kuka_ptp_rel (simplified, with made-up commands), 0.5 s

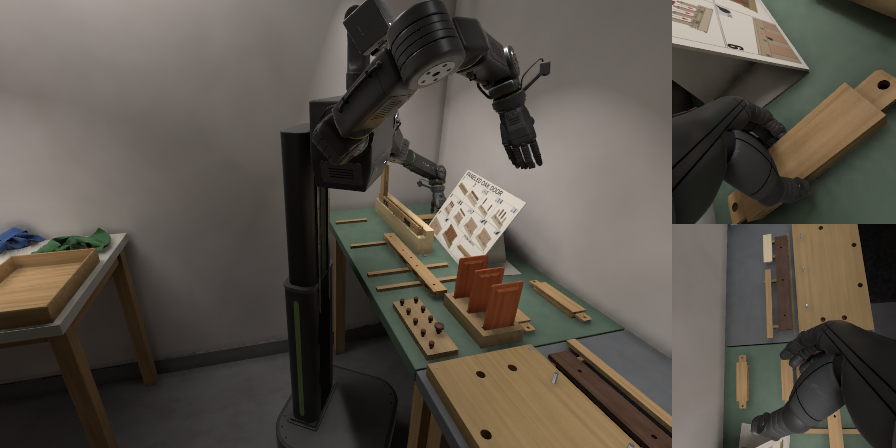R joints 134 38 -112 118 -82 70 -3, 490 -70 482, 44 65 -62, 17 -74 -65, 63, tips 13 1 104, 18 77 106, 3 77 106, -10 77 102, -23 78 90. L joints -8 60 1 42 -81 72 66, 254 631 20, -12 18 -97, -53 82 22, 38, tips 13 -13 104, 17 -63 104, 3 -64 104, -10 -64 102, -23 -63 92. Torso joints 925. Base. Camera 342 -972 640, -31 86 -39, 94 34 0

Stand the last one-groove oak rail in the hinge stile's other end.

R: PTP_REL {A1 0.12, A2 0.38, A3 -0.02, A4 0.36, A5 -0.05, A6 0.00, A7 0.02}
L: PTP_REL {A1 -10.01, A2 3.73, A3 4.79, A4 9.09, A5 4.32, A6 -1.38, A7 4.85}
L: GRIP(22.9)
